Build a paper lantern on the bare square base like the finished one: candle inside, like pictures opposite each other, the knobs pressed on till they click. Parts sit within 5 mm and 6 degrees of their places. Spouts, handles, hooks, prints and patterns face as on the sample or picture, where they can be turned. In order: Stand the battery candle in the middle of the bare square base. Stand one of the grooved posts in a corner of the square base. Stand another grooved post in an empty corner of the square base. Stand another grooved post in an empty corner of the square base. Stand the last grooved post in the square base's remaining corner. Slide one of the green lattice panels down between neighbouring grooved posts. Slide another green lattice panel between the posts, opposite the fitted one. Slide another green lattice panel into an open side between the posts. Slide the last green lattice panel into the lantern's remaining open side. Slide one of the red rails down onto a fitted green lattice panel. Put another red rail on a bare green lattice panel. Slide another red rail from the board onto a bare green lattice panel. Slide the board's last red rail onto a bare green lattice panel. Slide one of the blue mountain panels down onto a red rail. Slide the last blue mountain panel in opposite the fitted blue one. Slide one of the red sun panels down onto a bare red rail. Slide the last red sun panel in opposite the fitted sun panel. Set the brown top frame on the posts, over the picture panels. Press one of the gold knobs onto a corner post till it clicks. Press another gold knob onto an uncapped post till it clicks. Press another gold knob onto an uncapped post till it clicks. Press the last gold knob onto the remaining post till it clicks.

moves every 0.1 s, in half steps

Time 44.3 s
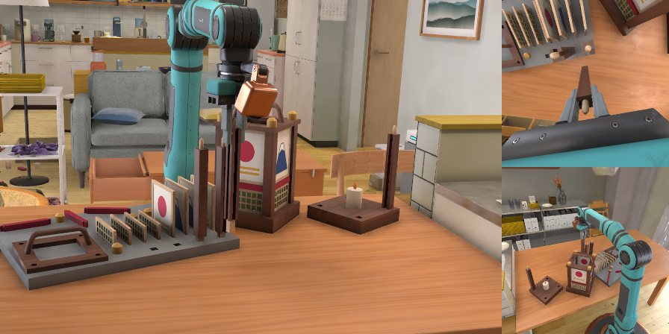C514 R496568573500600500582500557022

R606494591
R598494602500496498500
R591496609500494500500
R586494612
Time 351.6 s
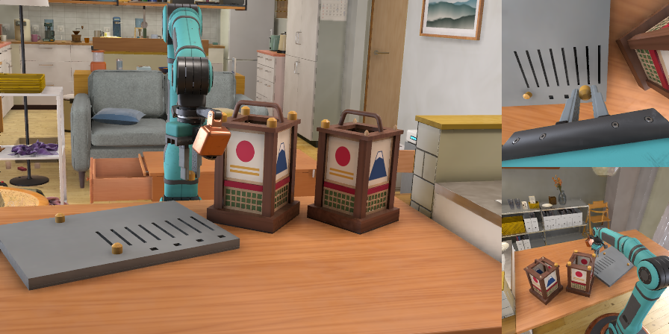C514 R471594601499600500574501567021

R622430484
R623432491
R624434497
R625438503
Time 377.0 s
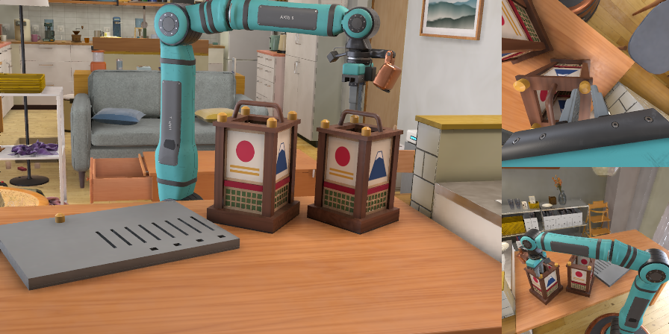C514 R573564669500600500551500586015

hold
R498496500500500500494
hold
R498498502500500500497
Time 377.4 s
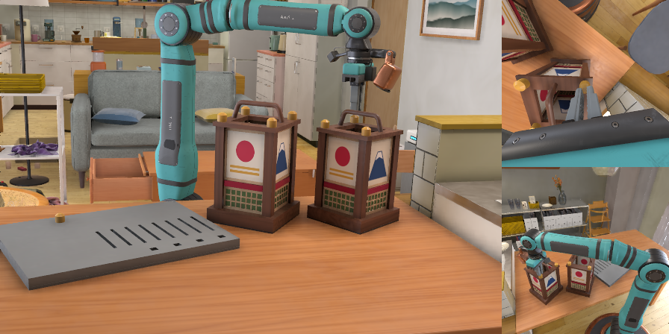C514 R573564669500600500551500586000

R496498501
hold
hold
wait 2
R498500502
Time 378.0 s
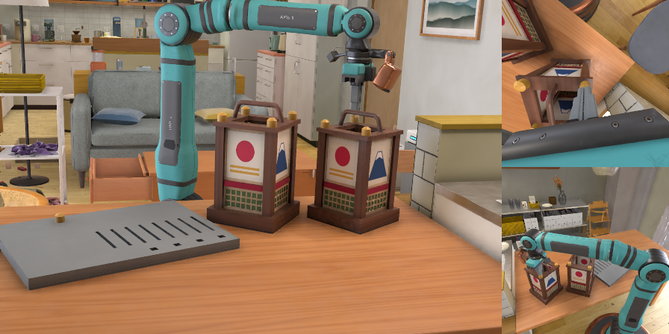C514 R573564669500600500551500586000

R498504502
R498508502
R498510500
R498510500
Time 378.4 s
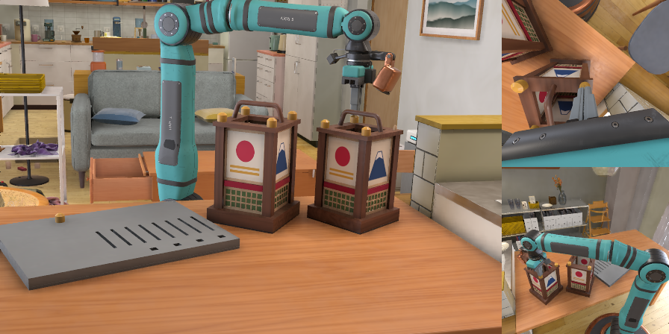C514 R573566669500600500551500586000

R498510500
R498514502
R498518502
R498520502
hold
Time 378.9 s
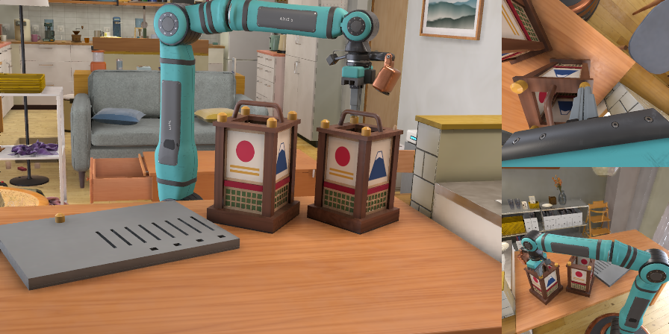C514 R573566669501600500551500586000

hold
R498508502
R498500502
R498492502
R498486502
hold
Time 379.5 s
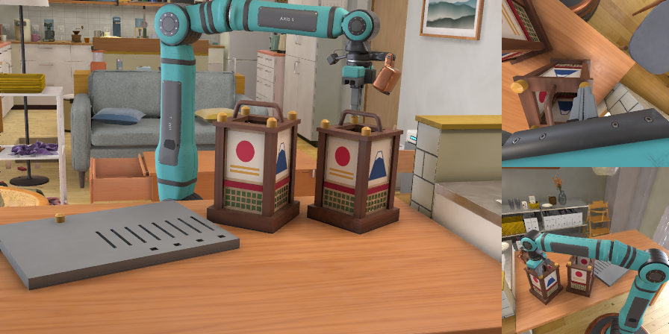C514 R573565669500600500551500586000

R498488502
hold
hold
hold
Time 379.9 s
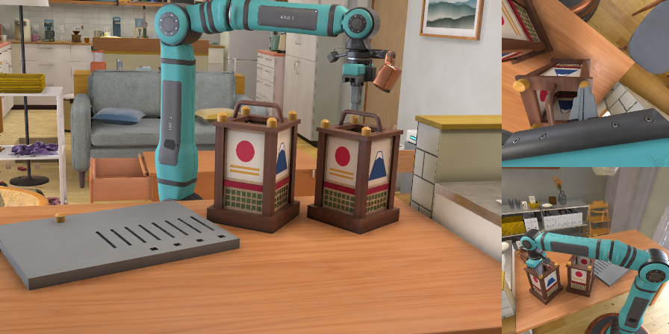C514 R573564669500600500551500586000

R492476499
R483454495
R454440486
R421444474
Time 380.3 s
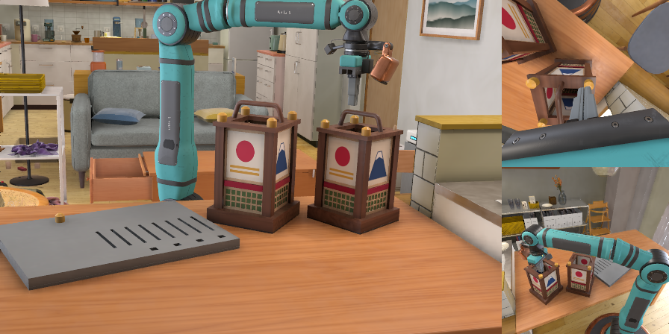C514 R569558668500600500551500586000

R392454465500502500500
R377464459
R369472457
R368476455500500500536
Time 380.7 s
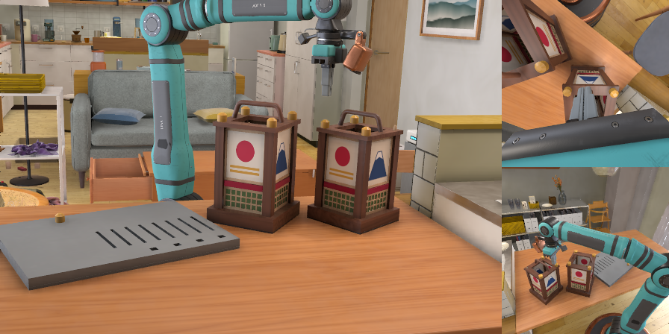C514 R549552661501600500551499586000

R368476455
R368476455500502502500
R366478455
R366480455
